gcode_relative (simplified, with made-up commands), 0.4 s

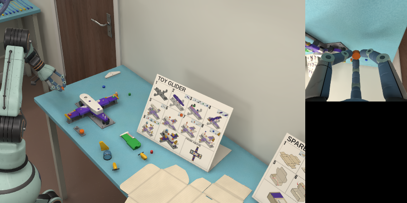R 370 339 69, 47 -41 -78, 75 65 11, 18, tips 0 -18 146, 16 10 147, -12 7 146. Base. Camera -409 -1443 1300, 51 64 -57, 79 -62 0

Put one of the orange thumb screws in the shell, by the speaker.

G91 G1 X12.7 Y-59.5 Z24.2 A-3.6 B18.2 C23.7 S2.4
M100 (thumb) 0.0 1.9 -1.4
M100 (index) -2.0 -0.7 -1.6
M100 (middle) 2.5 -1.6 -1.5
